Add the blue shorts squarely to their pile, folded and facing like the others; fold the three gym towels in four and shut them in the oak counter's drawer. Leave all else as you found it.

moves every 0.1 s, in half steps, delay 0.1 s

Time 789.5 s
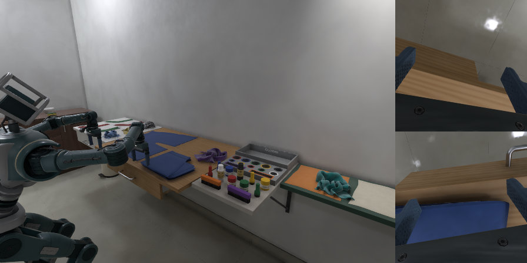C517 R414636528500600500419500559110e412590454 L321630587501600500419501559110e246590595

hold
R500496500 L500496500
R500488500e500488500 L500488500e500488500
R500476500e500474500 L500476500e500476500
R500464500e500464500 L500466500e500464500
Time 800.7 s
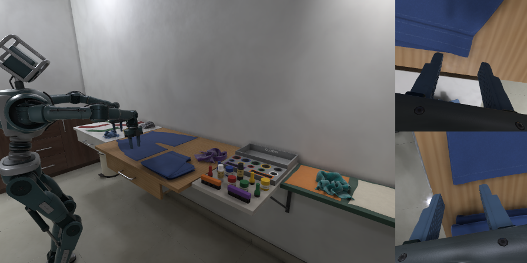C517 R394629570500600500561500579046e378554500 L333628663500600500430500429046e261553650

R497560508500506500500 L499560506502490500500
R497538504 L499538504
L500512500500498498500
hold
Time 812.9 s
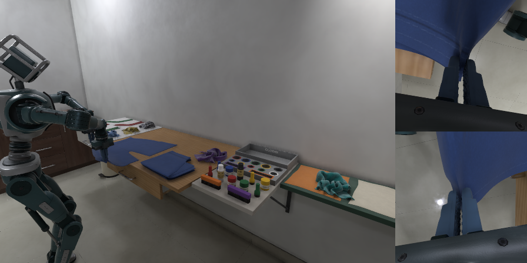C517 R361630531500600500565500576005e374553460 L297634622500600500436500423008e235552656

R520456517500498500500e503476508 L511480508e502496500
R522458517e503482507 L511482508e506488499
R521460519e504480515 L511482510500498500500
R523462522e505482519 L511482510
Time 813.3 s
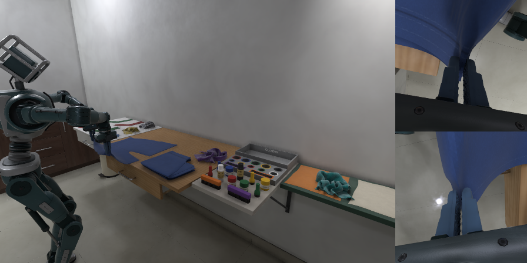C517 R366621534500600500564500577005e374549462 L299630624500600500436500423008e235550656

R523462524500498500500 L511482510
R523464524 L510484512
R523464526 L512484512
R523466526 L512484512
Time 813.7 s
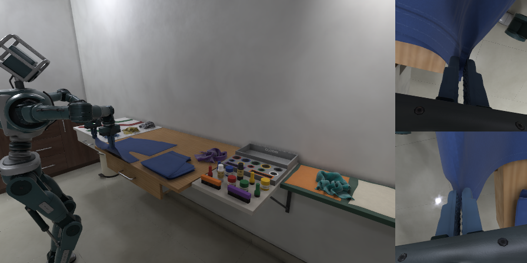C517 R371613539500600500563500578005e376545466 L302626626500600500437500423008e236548656

R524468526500498500500 L512484512500498500500
R524470526 L512486514
R524472528 L512486514
R524472530 L512486516
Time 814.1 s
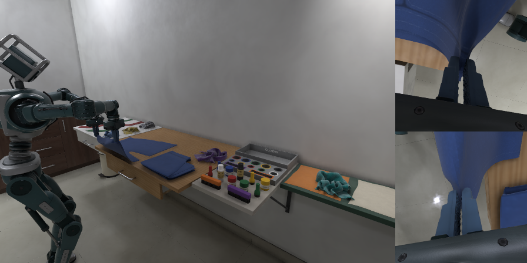C517 R376606545500600500562500578005e377543471 L304622628500600500437500422008e237546655

R526472532 L512486516
R527472534 L514488516
R529472535 L513488518
R529474535 L515488520502498500500
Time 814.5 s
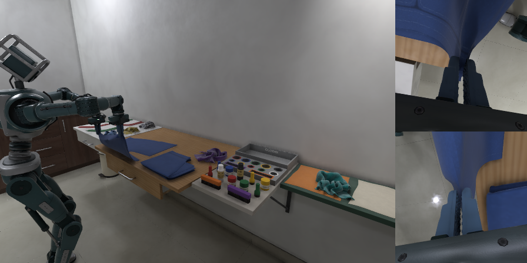C517 R381600552499600500562501578005e378541477 L307620632500600500437500422008e238545655

R529476537e500486538 L515488520
R531476539e498482538 L515488520
R531476539 L515488520
R530478541 L517488521
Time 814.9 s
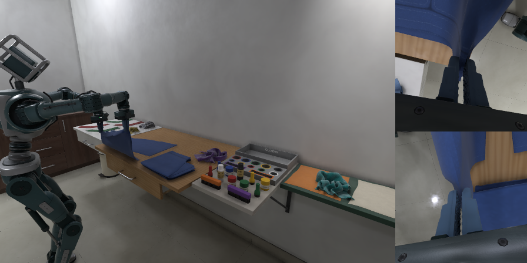C517 R388594560499600500562501578005e378538486 L310617636500600500438500421008e239545655

R532480543 L517490523
R534480543500498498500 L517490525
R534482545 L517490525
R534484545 L517490525
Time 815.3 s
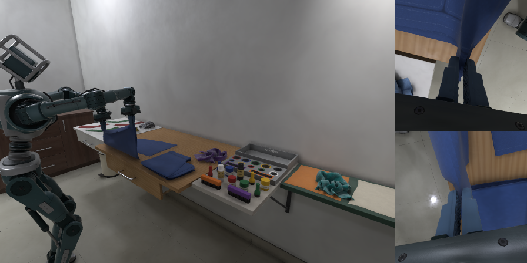C517 R395590569500600500562501579005e377536497 L314615641499600500438500422008e242544655

R530486543 L517492523
R518490527 L510496514
hold
R502498500502500500500 L500500500
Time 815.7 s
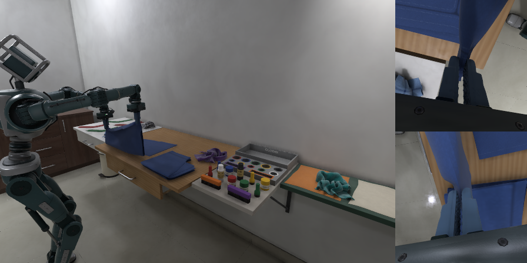C517 R401587577500600499562501579005e375536507 L317613645500600500438500422008e244544654

hold
hold
hold
hold
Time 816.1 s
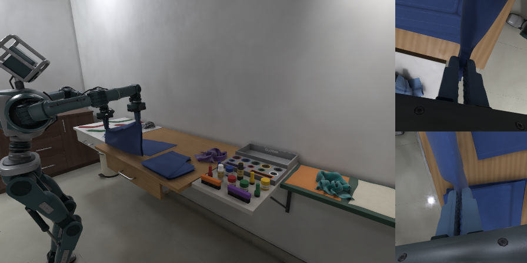C517 R401587578500600500562500579005e375536507 L318613645500600500438500422008e244544654

R500500498
R499500496 L498500498 B501500501
R497498492 L499500496 B502500502
R496498489 L499500496 B504500503
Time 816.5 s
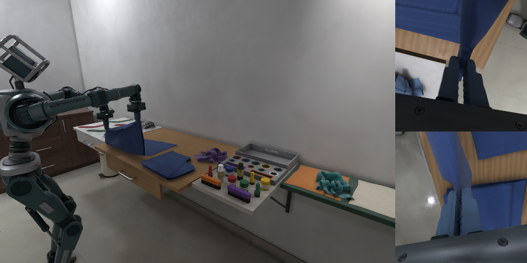C517 R401587577500600500562500579005e375536507 L317613645500600500438500422008e244544655

R496500487500502500500 L499500494500502500500 B505499504
R494500485500504500500 L499500490 B506499505
R493500481 L500500488500502500500 B506498507
R491500478500502500500 L498498488500504500500 B507498508
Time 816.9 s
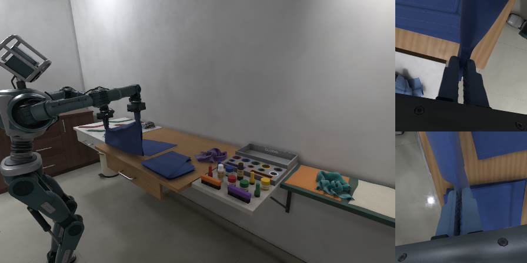C517 R401587577500600500562500579005e378536506 L318613645500600500438500421008e244544655

R489500476500504500500 L496498485500504500500 B509498508
R490500472 L496500483500504500500 B510498509
R488500470498504500500 L498502484500504500500 B511498510
R487498468498506500500 L497500481500504500500 B511498511
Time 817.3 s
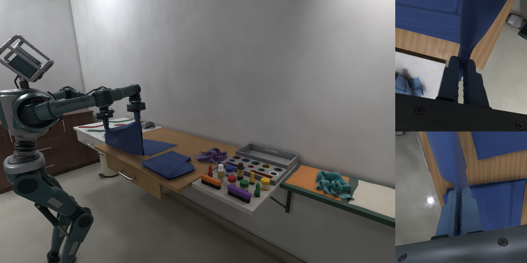C517 R401587577500600501561499579005e383536504 L317613645500600500438500421008e244544657

R487498466500506500500 L497500479500504500500 B512497512
R485500463 L497500477500504500500 B513497513
R485500461500504502500 L498500475500506500500 B514497514
R484500459500506502500 L496500475500506500500 B514497514
